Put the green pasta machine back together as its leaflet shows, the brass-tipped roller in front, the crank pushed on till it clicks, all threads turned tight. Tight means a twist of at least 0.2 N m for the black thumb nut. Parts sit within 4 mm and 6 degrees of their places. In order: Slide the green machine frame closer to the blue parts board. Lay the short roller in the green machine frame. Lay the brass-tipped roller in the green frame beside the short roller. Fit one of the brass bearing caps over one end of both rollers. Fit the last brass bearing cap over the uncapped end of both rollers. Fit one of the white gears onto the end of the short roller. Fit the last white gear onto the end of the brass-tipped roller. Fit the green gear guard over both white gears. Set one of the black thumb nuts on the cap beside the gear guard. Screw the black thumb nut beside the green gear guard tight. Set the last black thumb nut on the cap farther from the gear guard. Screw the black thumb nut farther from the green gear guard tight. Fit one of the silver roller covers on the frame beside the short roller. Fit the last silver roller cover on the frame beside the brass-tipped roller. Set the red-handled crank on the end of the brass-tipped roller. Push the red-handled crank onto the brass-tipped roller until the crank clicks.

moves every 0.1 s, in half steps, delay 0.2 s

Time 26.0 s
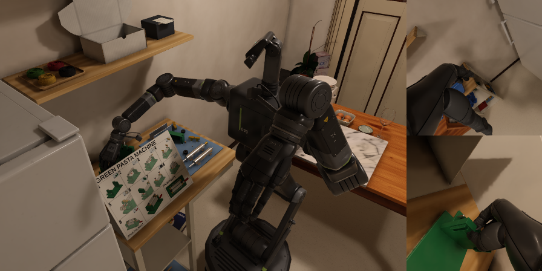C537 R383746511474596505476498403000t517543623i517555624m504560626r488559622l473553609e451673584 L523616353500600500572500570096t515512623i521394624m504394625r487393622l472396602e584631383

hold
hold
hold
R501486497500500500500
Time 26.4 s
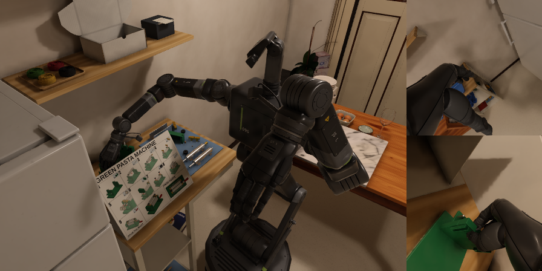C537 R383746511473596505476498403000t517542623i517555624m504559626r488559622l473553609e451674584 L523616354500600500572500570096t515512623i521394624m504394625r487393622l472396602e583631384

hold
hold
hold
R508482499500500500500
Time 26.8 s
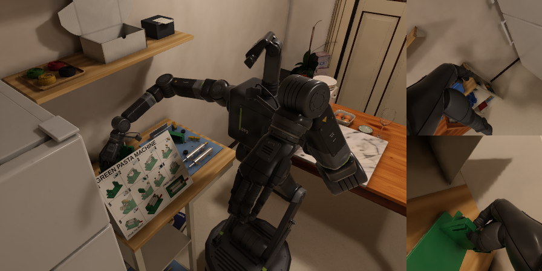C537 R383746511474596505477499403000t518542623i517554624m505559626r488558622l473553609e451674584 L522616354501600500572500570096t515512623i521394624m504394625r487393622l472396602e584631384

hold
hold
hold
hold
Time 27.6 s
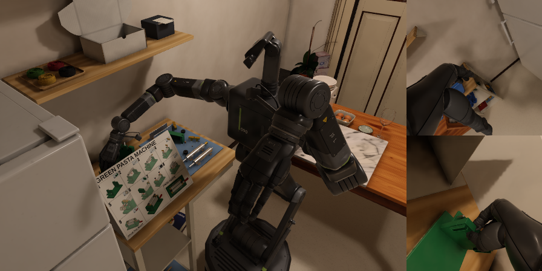C537 R383746511475597505478499402000t518542623i517554624m505559626r488558622l473553609e451673584 L522616353501600500572500570096t515512623i521394624m504394625r487393622l472396602e584631383

R504494500i503482492m500487494l500499500
Rt501526487i503486494m500491496r500498499l499503500
Rt499505497i503500499m500502499r500507500l498508501
Rt497483502i503515501m500508499r500514500l499517501
Rt496476502i502516501m500514500r500511500l500519500
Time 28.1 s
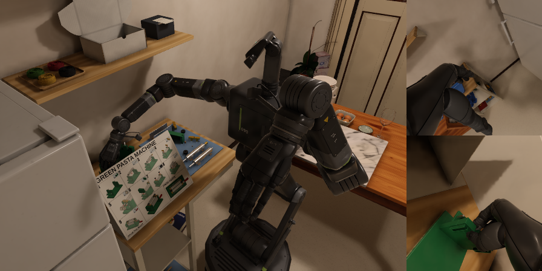C537 R383746511475597505478499402000t519542623i518555624m504559626r488559622l472555609e451674584 L523616353500600500572500570096t515512623i521394624m504394625r487393622l472396602e584631383

Rt495473502i502520501m500514500r500510500
Rt496482500i501509500m500508500l501508499
Rt499496500i500503500
Rt500502500
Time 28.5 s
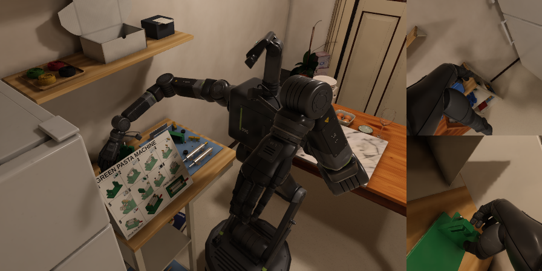C537 R383744511474597504477498403040t515518625i521574625m504574625r488573622l472575609e451673584 L523616353500600500572500570096t515512623i521394624m504394625r487393622l472396602e584631383

R502504499502502499500t501504500
R503502497503504501500
R504478498
R506444504
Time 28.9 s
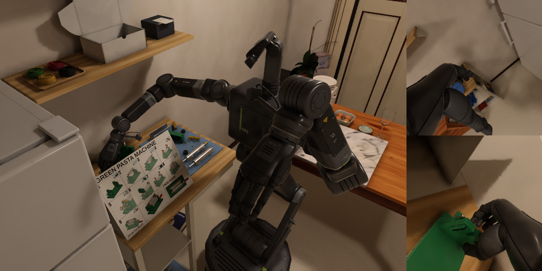C537 R383746511475597506477499403041t515518624i521575625m504575625r488575622l473577609e451674584 L523616353501600500572500570096t515512623i521394624m504394625r487393622l472396602e584631384

R512428532500502500500
R522436563501504497500
R530460592501506497500
R534480603t500501500i500499500r500499500l500498500
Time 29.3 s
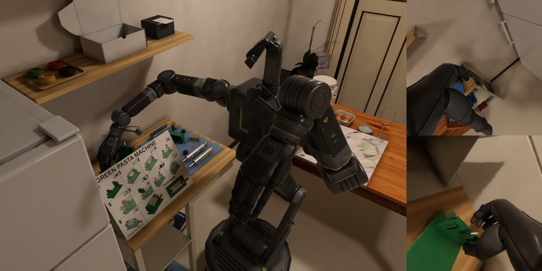C537 R385736514475596507475500403041t515519624i521574625m504575625r488575622l473577609e452670587 L523616353501600500572500570096t515512623i521394624m504394625r487393622l472396602e584630384

R532492604502504499500t500503500m500500499r500497500l500497500
R530498596501506497500t501512498i500494499m500499499
R526504582t500503500i500498500m500496500
R522510567502504499500t500506499i500497500m500497500
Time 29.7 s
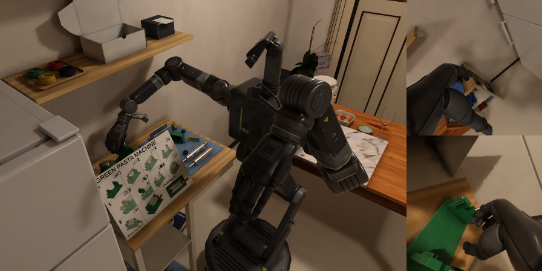C537 R390733534476597508472501404039t515521624i521573625m504576625r488573622l473575609e461658598 L523616354500600500572500570096t515512623i521394624m504394625r487393622l472396602e584630384

R517518547t499496501i500501501m500500501
R512520532m500499500
R507516516i500501500
R503506507m500498500
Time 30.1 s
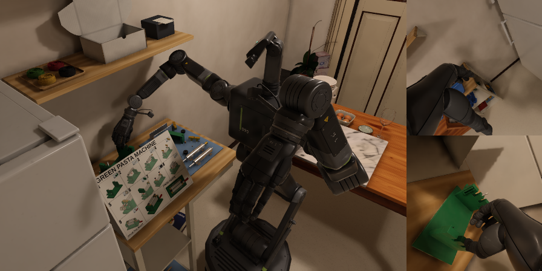C537 R394736547477597509470502405032t515525624i521571626m504573625r488572622l473574609e467651602 L523616354500600500572500570096t515512623i521394624m504394625r487393622l472396602e584630384

hold
hold
hold
Re504510505
hold
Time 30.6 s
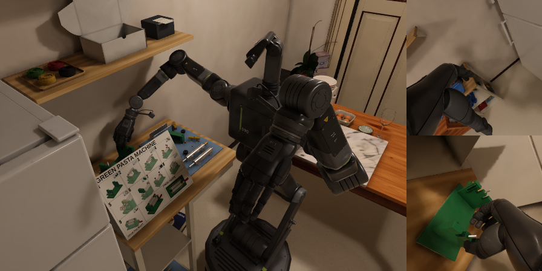C537 R395737549477597509470502405034t515523625i521571625m504571625r488572622l473574609e468651603 L523616354500600500572500570096t515512623i521394624m504394625r487393622l472396602e584630384

Re509520509
hold
Re509522509
hold
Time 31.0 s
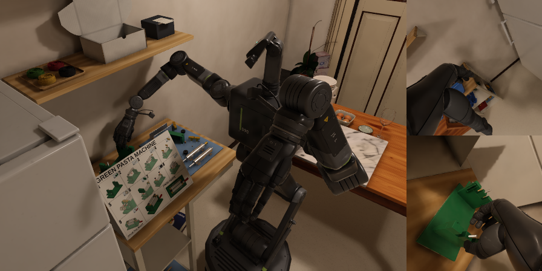C537 R395737549477597510470502405034t515522625i521571625m504571625r488572622l473574609e469653604 L523616354500600500572500570096t515512623i521394624m504394625r487393622l472396602e584630384

Re508522507
Re508522507
Re508524507
Re507520506 Le499498498
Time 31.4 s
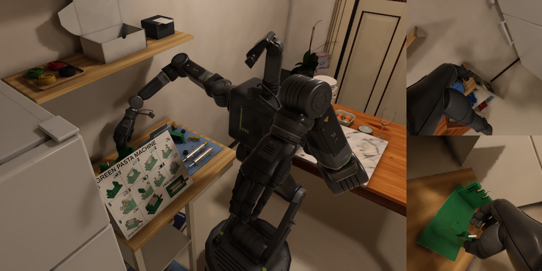C537 R395737549477597509470502405034t515522625i521571625m504571625r488572622l473574609e470657605 L523616354500600500572500570096t515512623i521394624m504394625r487393622l472396602e584631384

Re505520506
R501496497e507522506 Le499500498
Re511526504
Re508526503
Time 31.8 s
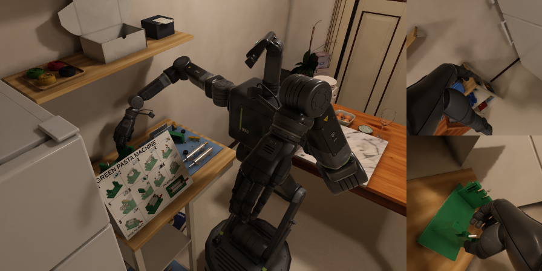C537 R394737549476597509470502405034t515522625i521571625m504571625r488572622l473574609e471661606 L523616354500600500572500570096t515512623i521394624m504394625r487393622l472396602e583630384

Re508526503
Re511528504
Re510534502
Re510532502
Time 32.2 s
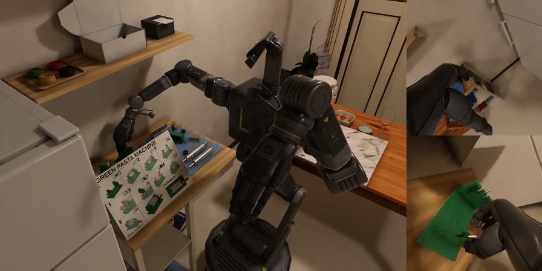C537 R395737548477597509470502405034t515522625i521571625m504571625r488572622l473574609e473666607 L523616354500600500572500570096t515512623i521394624m504394625r487393622l472396602e583631384

Re509534500
Re511538500
Re510540498
hold
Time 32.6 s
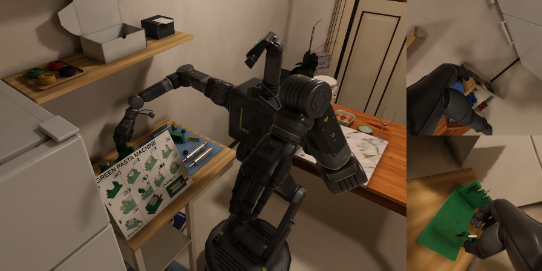C537 R395737549477597510470502405034t515522625i521571625m504571625r488572622l473574609e475673607 L523616354500600500572500570096t515512623i521394624m504394625r487393622l472396602e583631384

hold
hold
hold
R500518500496500502500
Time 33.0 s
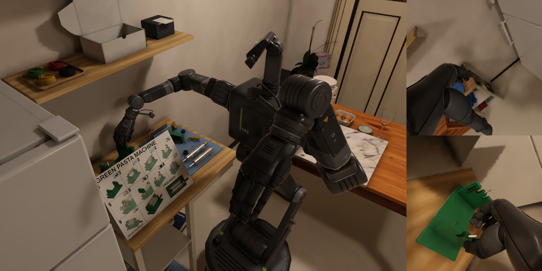C537 R395737549477597509470502405034t515522625i521571625m504571625r488572622l473574609e476678607 L523616354500600500572500570096t515512623i521394624m504394625r487393622l472396602e583631384

R501538502495498504500e498490501
R502552504e490482498
R503550501e481478493
R502544499e481482491
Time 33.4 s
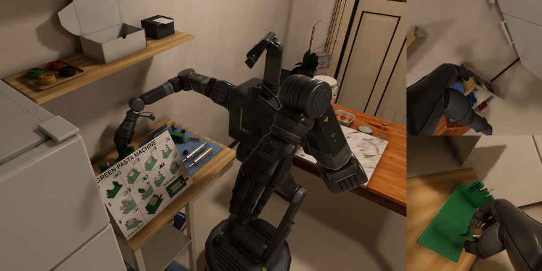C537 R394742549475597507470500405034t515522625i521571625m504571625r488572622l473574609e476677607 L523616354500600500572500570096t515512623i521394624m504394625r487393622l472396602e583631384

R502530499e483486492
R502514499
R502504499
hold
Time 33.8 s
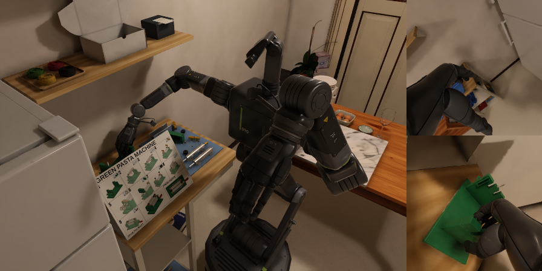C537 R394751549475597507470500404034t515522625i521571625m504571625r488572622l473574609e472673606 L523616354500600500572500570096t515512623i521394624m504394625r487393622l472396602e583631383

Rt500503500i500497500m500497500r500497500l500497500
Rt500506500i500495500m500495500r500495500l500494500
Ri500495500m500495500r500495500
Rt500505500i500495500m500495500r500495500l500495500
Rt500505500i500495500m500495500r500495500l500495500
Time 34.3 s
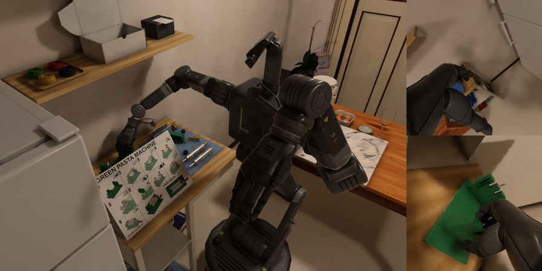C537 R394751549475597507470499404028t515525625i521569625m504569625r488569622l473571609e472673605 L523616354500600500572500570096t515512623i521394624m504394625r487393622l472396602e583631384

Ri500495500m500495500r500495500
Rt500505500i500495500m500495500r500495500l500495500
Rt500505500i500495500m500495500r500495500l500496500
Rt500505500i500495500m500495500r500495500l500496500
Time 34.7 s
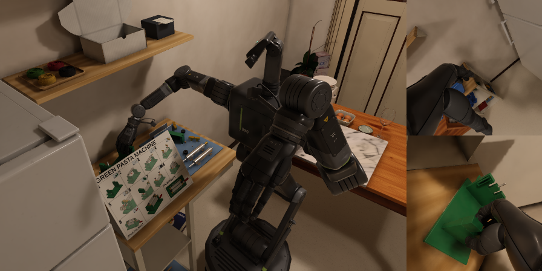C537 R394751549475597507470499404016t515531625i521562625m504562625r488563622l473565609e472673605 L523616354500600500572500570096t515512623i521394624m504394625r487393622l472396602e583631384

Rt501507498i500496499m500498499r500498499l500494500
Rt502522492i500490496m500495497r500496498
Rt504535483i499483492m500491495r500495498
Rt505538480i499481491m500490495
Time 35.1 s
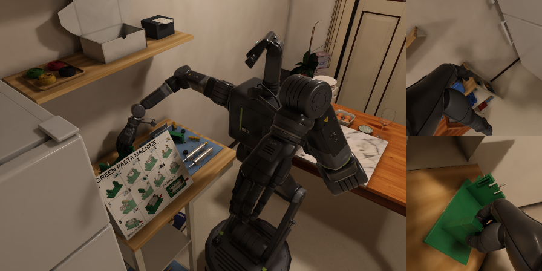C537 R394751549475597507470499404010t515533625i521559626m504559626r487559622l473559609e472673605 L523616354500600500572500570096t515512623i521394624m504394625r487393622l472396602e583631384

Rt505538480i499480491m501489495
Rr501494498l501497499
hold
hold
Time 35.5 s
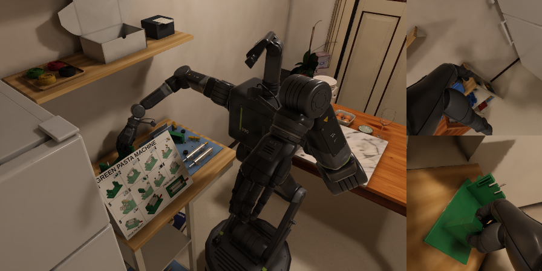C537 R394751549475596507471500404007t516535624i527557625m504558625r487558622l473558609e472673605 L523616354500600500572500570096t515512623i521394624m504394625r487393622l472396602e583631384

hold
R504490500i490480491l500499500
R504480500
R504474500i490479489e504490505
R506468499i490477488r501494498l500498499e504490505
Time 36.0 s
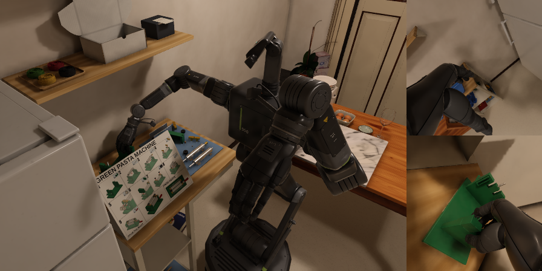C537 R394751549475597508470500405008t516535625i530557625m505558625r487558622l474558609e472673605 L523616353501600500572500570096t515512623i521394624m504394625r487393622l472396602e583631384

R508466499498502501500i492481492l499498499e504490505
R509470500499504503500i496480491e504492505
R511476500499506503500e504490505
R509478500499506503500e507492506
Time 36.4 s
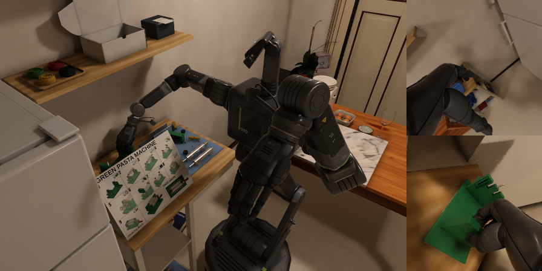C537 R395749549477597508470500405008t516537624i524559626m505560626r488557622l473559609e473671606 L522616353501600500572500570096t515512623i521394624m504394625r487393622l472396602e584631383

R512478501499506503500e513492509
R514478502499508503500e513494509
R518478505499508503500e517488512
R518478505498508501500e513490509
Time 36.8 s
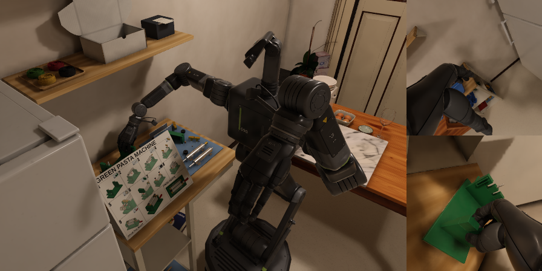C537 R397749549476597509467501406008t517537624i526560626m505560626r488557622l473559609e473669607 L522616353501600500572500570096t515512623i521394624m504394625r487393622l472396602e584631383

R520478506498508501500
R520478506499510503500
R520480506499510503500
R520480506499510503500
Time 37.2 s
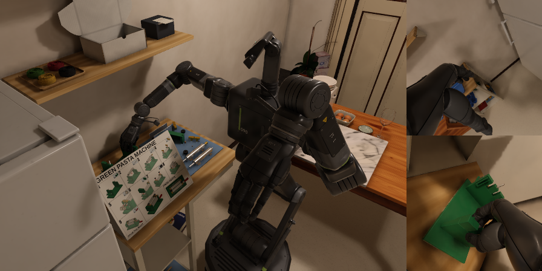C537 R400749550477597510463501407008t518537624i526560626m505560626r488557622l473559609e475668608 L522616353501600500572500570096t515512623i521394624m504394625r487393622l472396602e584631383

R520480506498510501500
R522478505498510501500
R522478505499512503500
R522480505499512503500
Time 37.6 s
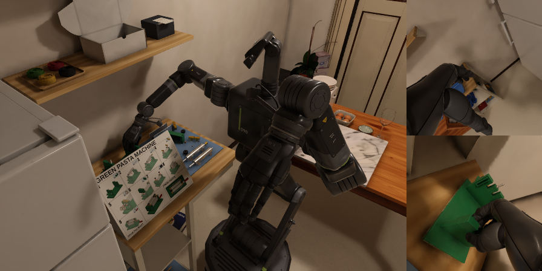C537 R403749551477597511457501410008t517537624i526560626m505561626r488557622l473560609e478667610 L522616353501600500572500570096t515512623i521394624m504394625r487393622l472396602e584631383

R520480504499510503500
R518480505498508501500
R517480503498508501500
R517480503499510503500
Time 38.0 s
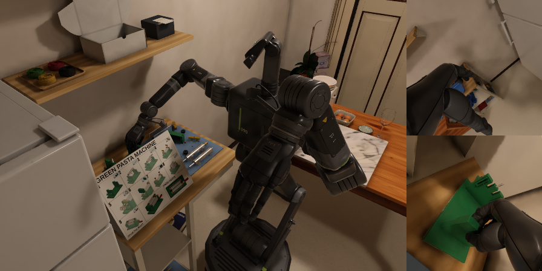C537 R406749552478597513452501412008t517537624i526560626m505561626r488557622l473560609e481667612 L522616353501600500572500570096t515512623i521394624m504394625r487393622l472396602e584631383

R517480503
R517480503499508503500
R514480502
R512482501498506501500
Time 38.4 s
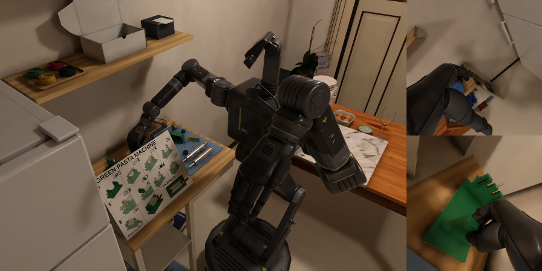C537 R408749552478597514449501414008t517537624i526560626m505561626r488557622l473560609e483667613 L522616353501600500572500570096t515512623i521394624m504394625r487393622l472396602e584631383

R510488502
R507496501
R509504505
R511510510
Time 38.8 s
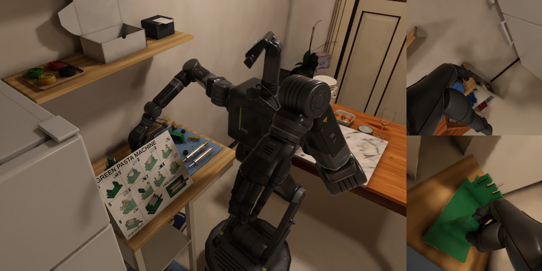C537 R409749553478597514447500415008t517537624i526560626m505561626r488557622l473560609e484667613 L523616353501600500572500570096t515512623i521394624m504394625r487393622l472396602e584631383

R511512510
hold
hold
R501498502500500500500
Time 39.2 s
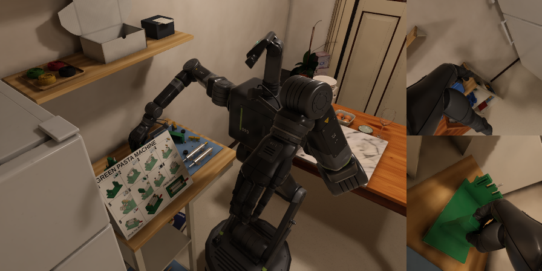C537 R409749552477596513447499415007t517537624i526560626m505560626r488558622l473560609e484667613 L523616353500600500572500570096t515512623i521394624m504394625r487393622l472396602e583631384

hold
hold
hold
R502498499500500500500
hold
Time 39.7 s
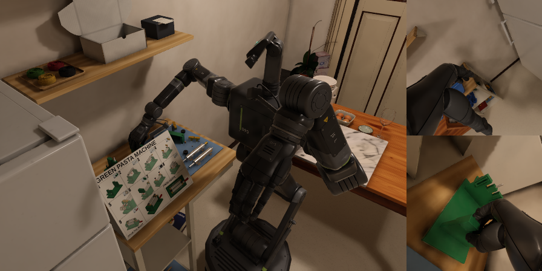C537 R409749553476596513447499415007t517537624i526560626m505560626r488557622l473560609e484667613 L523616354500600500572500570096t515512623i521394624m504394625r487393622l472396602e583631384

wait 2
Rt503535482l500497500
Rt501518494i496490497m500494498r500498499l500499500
Rt500499500i500501500m500501500r500501500l500500499
Rl500501500
Rt500499500i501501500m500502500r500502500l500502500
Rt500499500i501502500m500502500r500503500l500502500
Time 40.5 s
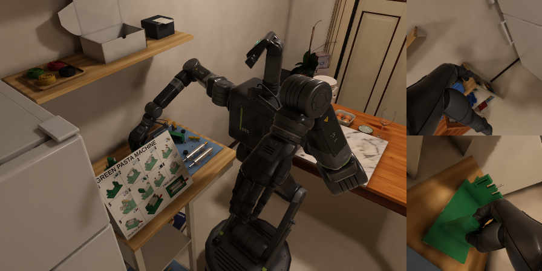C537 R409749552477596513448499415011t517535625i526561626m505561626r488558622l473561609e484667613 L523616354500600500572500570096t515512623i521394624m504394625r487393622l472396602e583631384

Rt500497500i501503500m500503500r500504500l500503500
Rt499490499i500508499m500507499r500509500l500508500
Rt499486500i498511499m500512499r500510500l499513500
Rt499488500i496510499r500511500l500510500
Rt499493500i497505500m499505500r500508500l500507500
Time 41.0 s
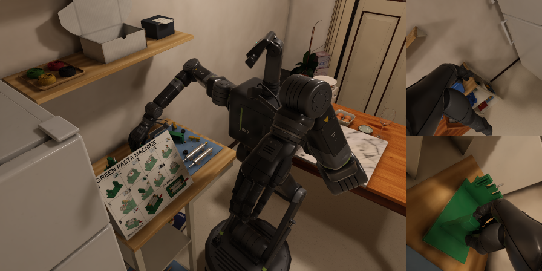C537 R409749553477596513447499415019t517531624i527565626m505566626r488563622l473565609e484667613 L523616354500600500572500570096t515512623i521394624m504394625r487393622l472396602e583631384

Ri496501500l500503500
hold
R503490501501502497500
R507476506501504497500
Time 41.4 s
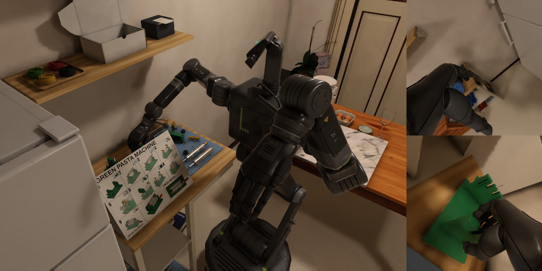C537 R409749553476596513447499415040t515520624i523574625m504575626r488574622l473577609e484667613 L523616354500600500572500570096t515512623i521394624m504394625r487393622l472396602e583631384

R512454508501500497500
R516430506501492497500e533492514
R526428510500480496500e540496515
R544444515501470493500
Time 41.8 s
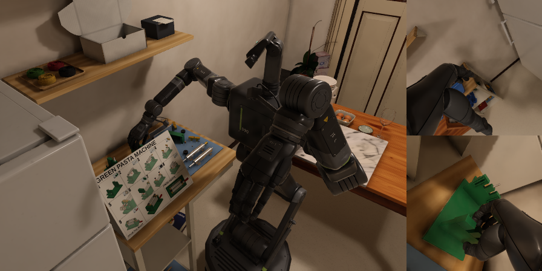C537 R410745554478597514446500416040t515519624i521574625m504575626r488575622l473577609e486666614 L523616354500600500572500570096t515512623i521394624m504394625r487393622l472396602e583631384

R562466520501462493500
R569484522501460493500
R572498523500458491500
R572506523500460491500e545516508
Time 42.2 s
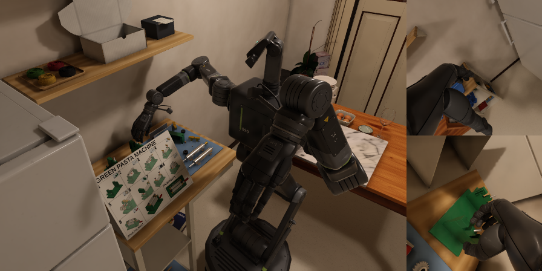C537 R418734557479597511463502407040t515519624i521574625m504575626r488575622l473577609e496665618 L523616354500600500572500570096t515512623i521394624m504394625r487393622l472396602e583631384

R570512523502460490500
R567518522502460490500
R565522521502458490500
R562524520502458490500
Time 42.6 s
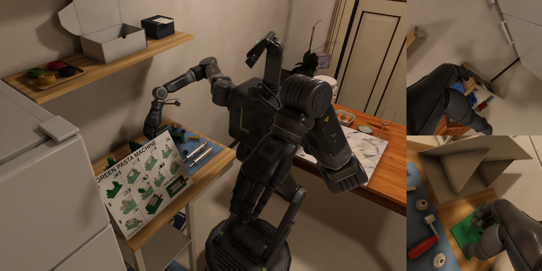C537 R432734561482598506490504401040t515519624i521574625m504575626r488575622l473577609e505667620 L523616354500600500572500570096t515512623i521394624m504394625r487393622l472396602e583631384

R561524519502460490500
R562524520502460490500
R562524520500460491500
R562524520501460493500e513504501
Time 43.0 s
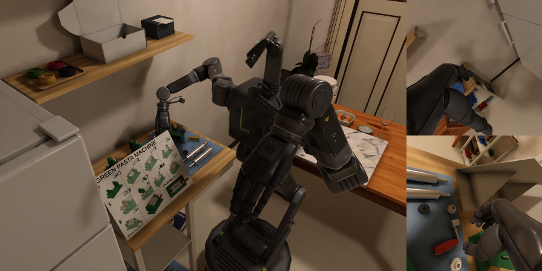C537 R445739566487599502518505402040t515519624i521574625m504575626r488575622l473577609e509668620 L523616354500600500572500570096t515512623i521394624m504394625r487393622l472396602e583631384

R562524520503460492500
R564522520503460492500
R566520521502460490500
R572516523502460490500
